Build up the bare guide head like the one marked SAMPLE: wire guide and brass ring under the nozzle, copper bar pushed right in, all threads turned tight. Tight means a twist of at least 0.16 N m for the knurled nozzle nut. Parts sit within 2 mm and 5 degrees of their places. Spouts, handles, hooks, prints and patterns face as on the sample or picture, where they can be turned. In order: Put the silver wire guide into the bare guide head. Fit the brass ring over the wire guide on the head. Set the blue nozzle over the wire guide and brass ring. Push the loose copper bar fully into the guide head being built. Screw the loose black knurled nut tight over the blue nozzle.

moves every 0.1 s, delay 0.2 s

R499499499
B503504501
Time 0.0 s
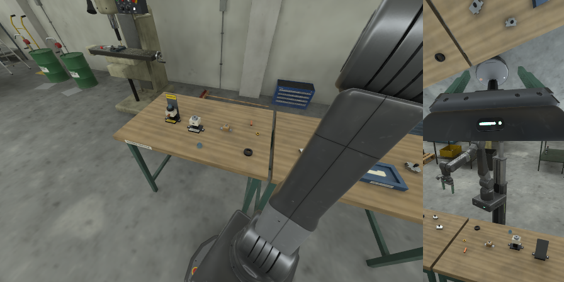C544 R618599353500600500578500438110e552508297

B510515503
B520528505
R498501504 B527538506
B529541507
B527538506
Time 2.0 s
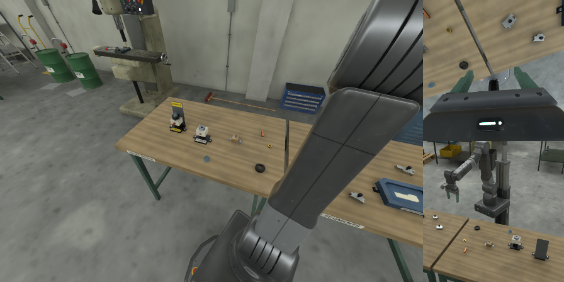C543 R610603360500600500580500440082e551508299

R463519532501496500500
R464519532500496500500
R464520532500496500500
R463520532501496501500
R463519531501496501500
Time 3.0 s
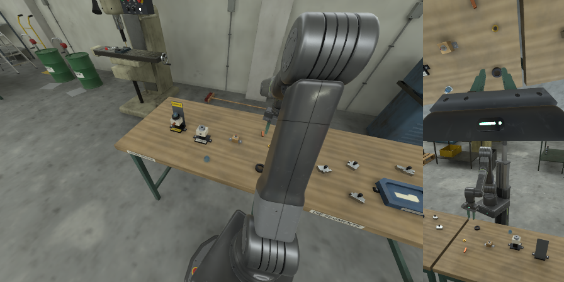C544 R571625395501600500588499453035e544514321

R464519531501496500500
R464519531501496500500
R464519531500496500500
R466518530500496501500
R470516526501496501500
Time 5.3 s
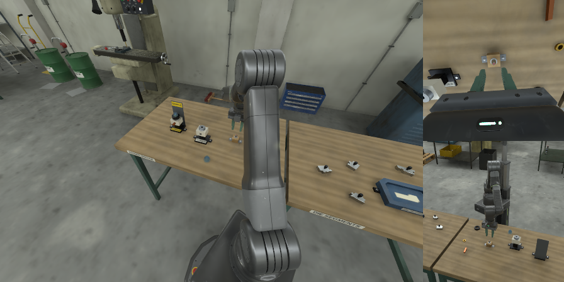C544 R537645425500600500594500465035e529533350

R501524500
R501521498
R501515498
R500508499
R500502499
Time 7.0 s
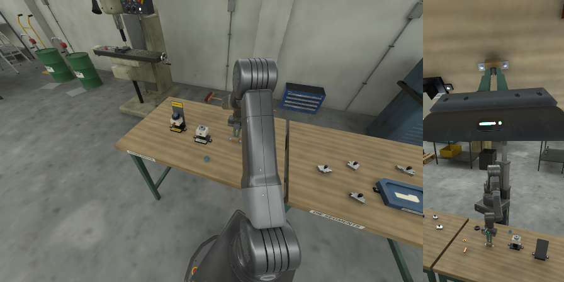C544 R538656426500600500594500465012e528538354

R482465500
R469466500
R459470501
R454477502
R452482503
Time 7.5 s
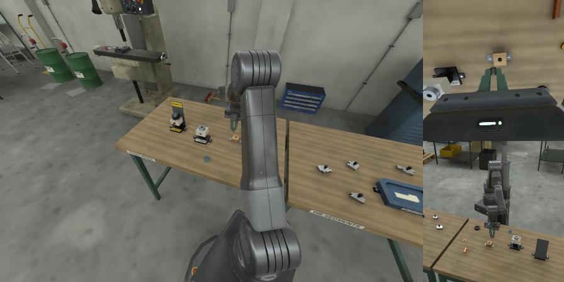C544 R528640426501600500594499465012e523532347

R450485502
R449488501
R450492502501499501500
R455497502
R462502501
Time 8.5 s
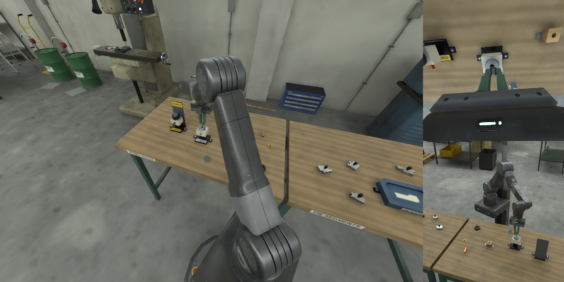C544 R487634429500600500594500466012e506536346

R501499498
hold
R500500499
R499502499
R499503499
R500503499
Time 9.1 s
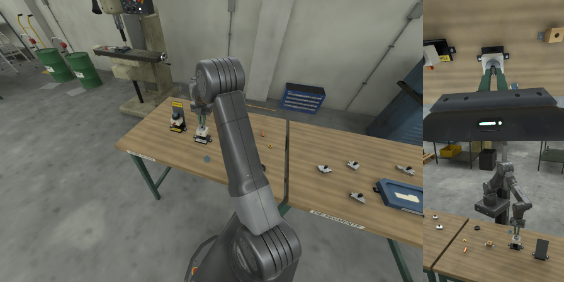C544 R486636429500600500594500466012e505537347

R500504499
R500504499
R500504499
R501504499
R501504499
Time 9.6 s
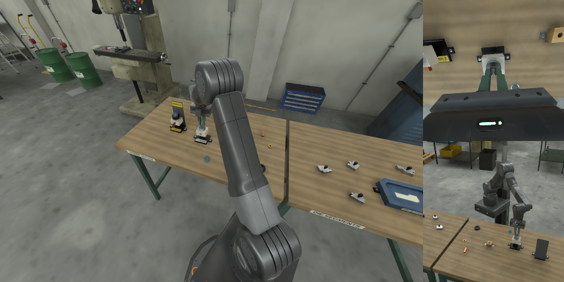C544 R486638429500600500594500466012e504538348

R500503498
R500502498
hold
hold
R501500499500500500530
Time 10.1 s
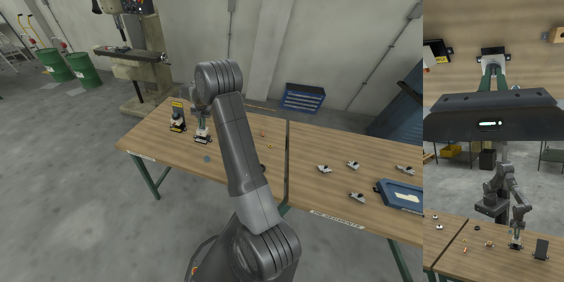C544 R486640429500600501594500466012e504538348

R501499499
hold
R500497499
R500490499
R501483499
R506479498
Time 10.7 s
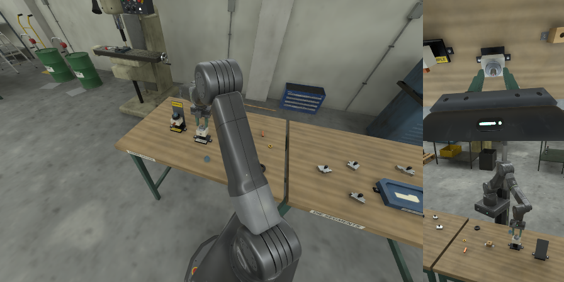C544 R486639429500600500594500466042e504538348

R513478497
R528484494
R542493492
R550500491
R553506491
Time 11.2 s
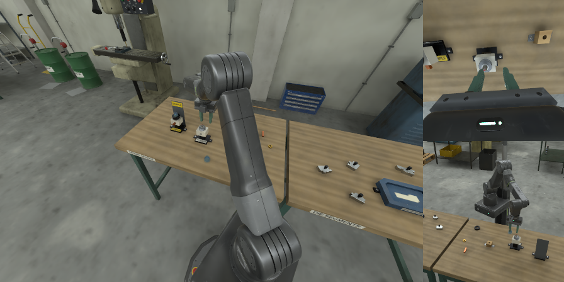C544 R497630427500600501594500466042e511532344

R553510490
R552511490
R552512490
R552514491
R552515491
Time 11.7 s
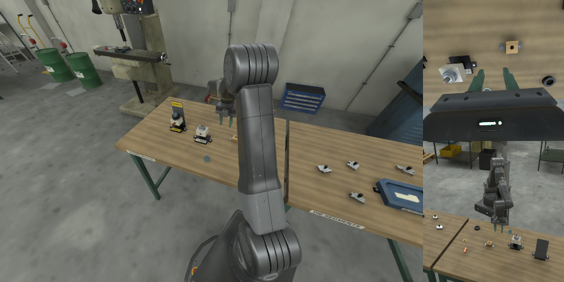C544 R525636423499600500594501466042e524528343

R551515490
R551515490
R551515490
R551516490
R551516491500501499500
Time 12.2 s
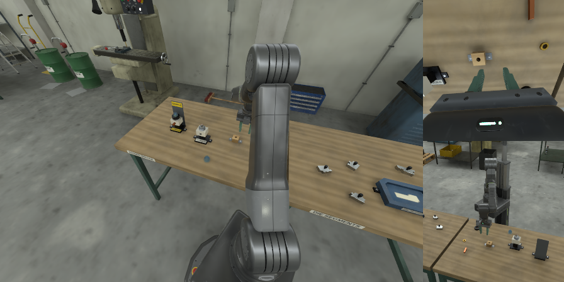C544 R550643419499600500594501466042e534529345

R551516490
R549516490
R544514491
R537512493
R527509495
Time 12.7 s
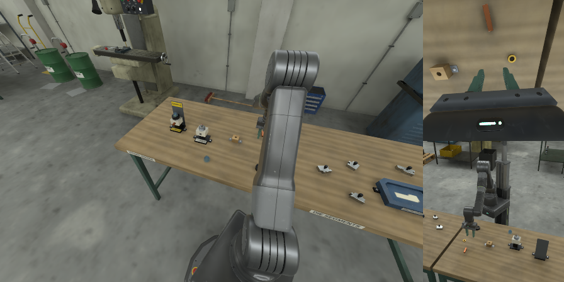C544 R579653414500600500594500465042e550534349

R517505496
R508502497
hold
hold
hold
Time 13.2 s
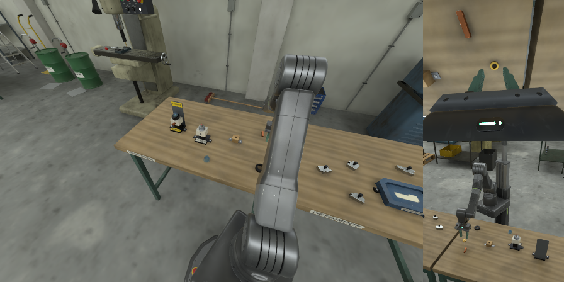C544 R588656412500600500594500465042e555536351

hold
R501505499
R502511499
R502516499
R501518498
R500516498
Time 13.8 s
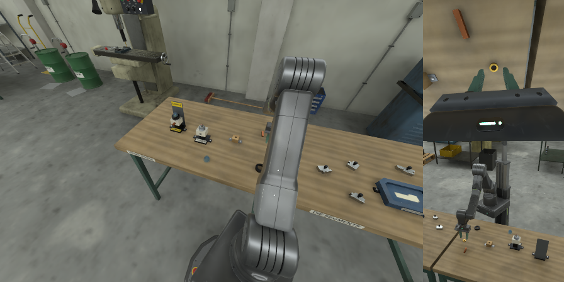C544 R589660412500600500594500465042e556538352

R500510499
R500504499
hold
R500499499
hold
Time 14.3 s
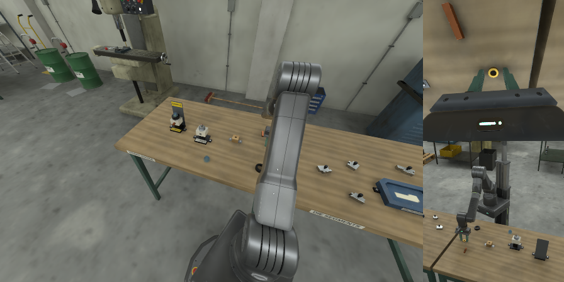C544 R589666412500600500594500465042e557541355

R500499499500500500460
R500499499500500500460
R500499499500500500460
hold
R500499499500500500477
hold
R500498499
R499490499
R495481500
R483473501
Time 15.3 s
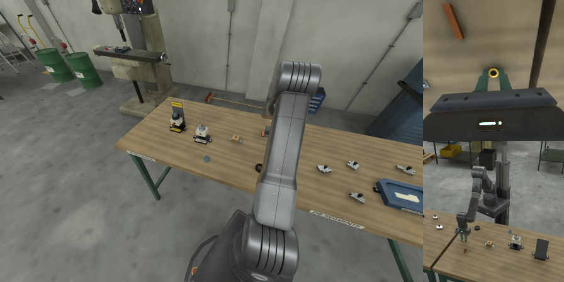C544 R589665412500600500594500465022e556541354

R470469504
R460470505
R455474506
R452477507
R450480507
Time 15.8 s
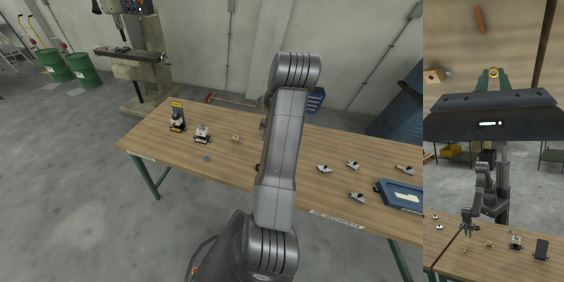C544 R575651414501600500594499465022e546532348

R449482507
R449483507
R450484508
R449485508
R449486507
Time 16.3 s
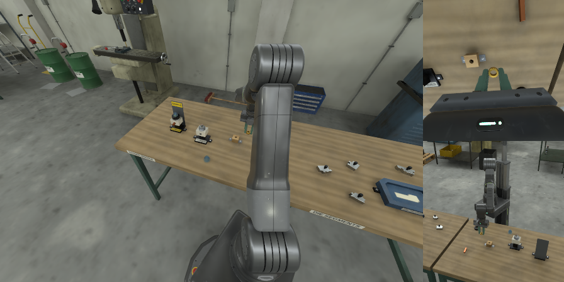C544 R547641419501600500594499465022e532529344

R449487507
R449488507
R448488507
R448489507
R448491507
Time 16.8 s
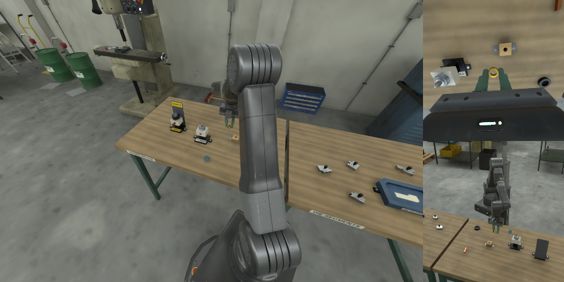C544 R519634424501600500594499465022e520529343

R449493507
R452495507
R460499506
R470502504
R483507502
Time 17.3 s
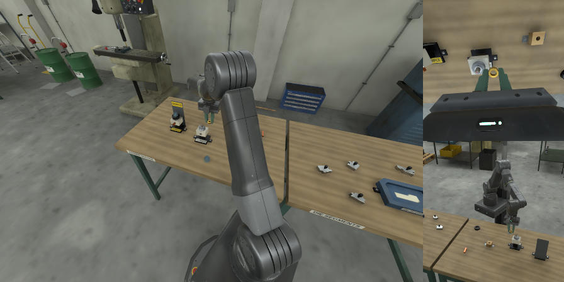C544 R492631428501600500594499465022e508534345

R494509500
R499506499
R500501499
hold
hold
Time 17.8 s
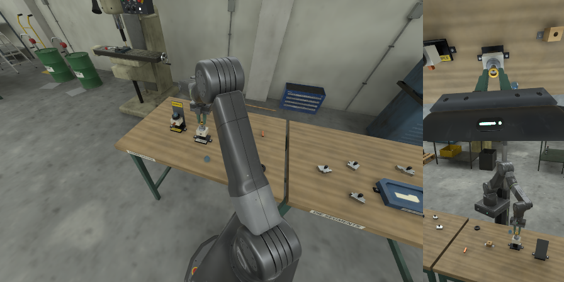C544 R486634429500600500594500465022e505537347

R501500499
R501503499
R501505499
R500505499
R500504499
R500504498
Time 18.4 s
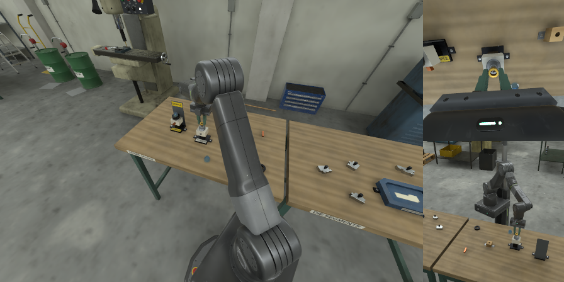C544 R486636429500600500594500465022e505537347

R501505498
R501505499
R501505499
R500505499
R500504499
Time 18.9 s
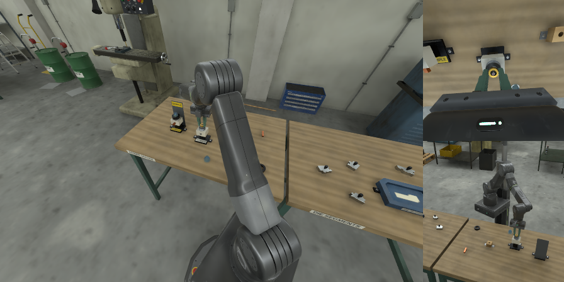C544 R486639429500600500594500465022e504538348

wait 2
R500500499500500500526
R500499499
hold
R501497499
R501491499
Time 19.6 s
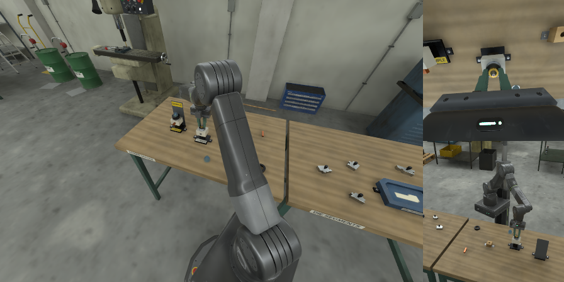C544 R486640429500600500594500465023e504539349

R501484498
R501478496
R501476492
R503484483
R505496473
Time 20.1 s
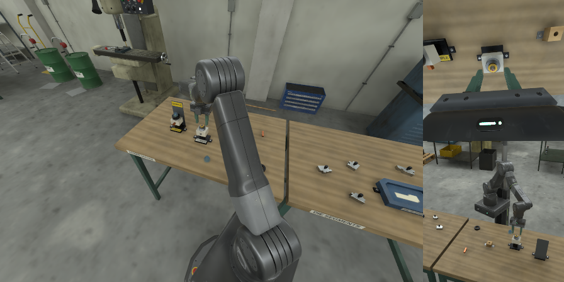C544 R486632428500600500594500465048e505535345

R507508464
R508517458
R509524457
R508528457
R508529458
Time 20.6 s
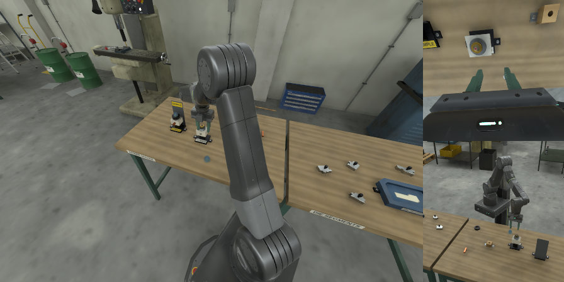C544 R490637409500600500594500465048e508526335

R508528460
R507526466
R506522472
R504515479
R503509486
